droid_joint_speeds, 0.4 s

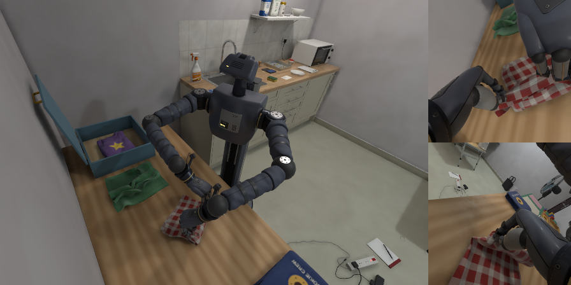R joints 81 21 -89 85 113 -48 -44, 510 79 902, -1 19 -98, -8 98 19, 0, tips 13 43 124, 21 47 124, 5 54 127, -12 47 122, -27 49 109. L joints 90 24 -97 58 118 -59 -48, 659 97 903, -2 7 -100, -28 96 7, 0, tips 16 -37 125, 21 -49 125, 8 -49 125, -12 -47 122, -28 -49 109. Torso joints 640. Base. Camera 1032 317 1690, -72 -31 -62, -46 88 9

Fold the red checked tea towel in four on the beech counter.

[-0.04, -0.26, 0.06, -0.22, 0.03, -0.11, -0.13, 1.00, 0.000, 0.000, 0.000, 0.000, 0.000, 0.000, 0.000, 0.000, 0.000, 0.000, 0.000, 0.000, 0.000, 0.000, 0.000, 0.01, 0.31, 0.01, 0.25, -0.08, 0.04, 0.13, 1.00, 0.000, 0.000, 0.000, 0.000, 0.000, 0.000, 0.000, 0.000, 0.000, 0.000, 0.000, 0.000, 0.000, 0.000, 0.000, 0.000, 0.000, 0.000, -0.162]
